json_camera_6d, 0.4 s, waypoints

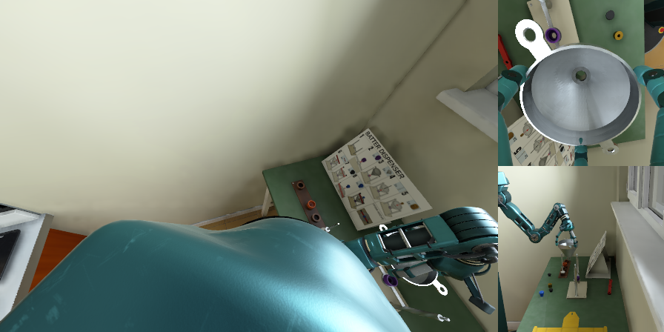R 469 265 485, 0 52 86, -87 -42 25, 134, tips 0 -75 153, 65 38 153, -65 38 153. Base. Camera 875, 0 -53 -85
{"arm": {"position": [0.469, 0.265, 0.485], "rotation": [-0.485, 0.747, -0.455, -0.875, -0.417, 0.247], "gripper": 0.134, "thumb": [0.000, -0.075, 0.153], "index": [0.065, 0.038, 0.153], "middle": [-0.065, 0.038, 0.153]}, "base": [0.000, 0.000, 0.000]}

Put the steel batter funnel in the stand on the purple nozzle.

{"arm": {"position": [0.533, 0.328, 0.485], "rotation": [-0.660, 0.643, -0.388, -0.751, -0.561, 0.349], "gripper": 0.119, "thumb": [0.000, -0.060, 0.155], "index": [0.043, 0.024, 0.155], "middle": [-0.043, 0.023, 0.156]}, "base": [0.000, 0.000, 0.000]}
